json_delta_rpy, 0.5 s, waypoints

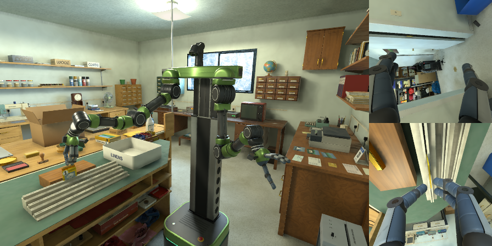R 826 -291 160, 28 10 -96, -5 99 9, 12, tips 0 -15 145, 12 14 147, -12 14 147. L 365 637 197, 55 78 -31, -18 -25 -95, 126, tips 0 75 145, 12 -74 147, -12 -74 147. Base. Camera 1225 763 587, -78 -58 -22, -60 80 1

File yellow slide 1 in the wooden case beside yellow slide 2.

{"right": {"position": {"x": 1.0, "y": 1.6, "z": -23.9}, "rotation": {"roll": 0.0, "pitch": 0.1, "yaw": 0.0}, "thumb": {"thumb_x": 0.0, "thumb_y": 0.2, "thumb_z": 0.1}, "index": {"index_x": 0.0, "index_y": -0.4, "index_z": -0.4}, "middle": {"middle_x": 0.0, "middle_y": -0.3, "middle_z": -0.4}}, "left": {"position": {"x": 2.9, "y": 0.2, "z": -1.1}, "rotation": {"roll": 0.0, "pitch": 0.1, "yaw": 0.0}}, "base": {"forward": 0.4, "left": 0.0, "turn_left": 0.0}}
